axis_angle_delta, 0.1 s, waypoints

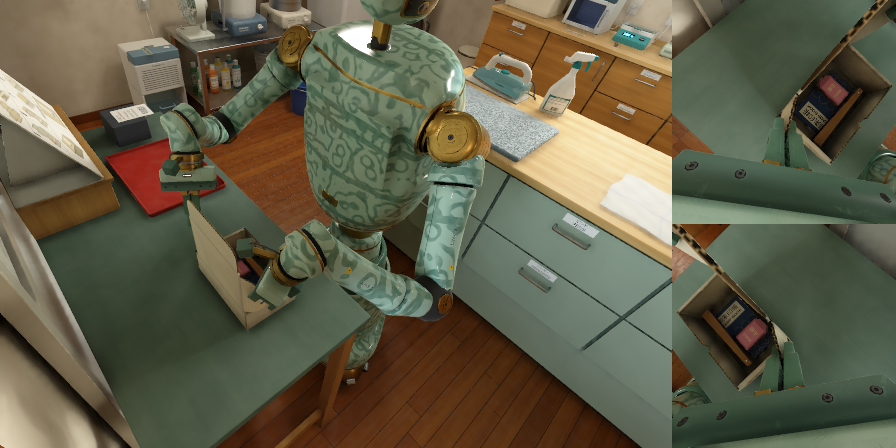R 484 -102 152, 26 42 -87, 84 -54 -1, 2. L 486 145 153, 25 -42 -87, -86 -51 0, 2. Base. Camera 712 505 785, -54 -45 -71, -73 68 12

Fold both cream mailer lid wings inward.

right position: -0.8 0.8 0.0; rotation: -0.03 0.02 -1.00 21.0; gripper: 0.0
left position: -0.7 -0.8 0.0; rotation: 0.03 -0.02 1.00 21.5; gripper: 0.0
base: 0.0 0.0 0.0
